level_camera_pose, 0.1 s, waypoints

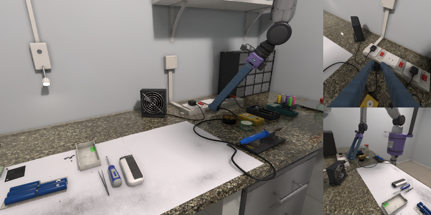R 275 307 940, -48 81 33, 57 0 82, 32. Camera 1157, -1 32 95, 100 3 0
R569577485452581533557500582032

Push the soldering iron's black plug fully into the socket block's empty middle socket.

R569570486452581533557500582023
